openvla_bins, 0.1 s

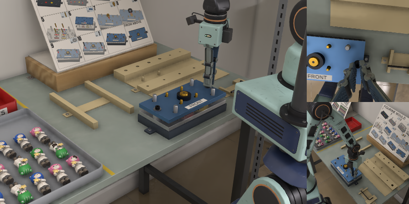R 168 -69 1277, -2 88 48, 45 -42 79, 10. Base. Camera 1436, 2 -88 -48

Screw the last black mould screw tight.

128 128 128 127 166 149 0 128 128 128
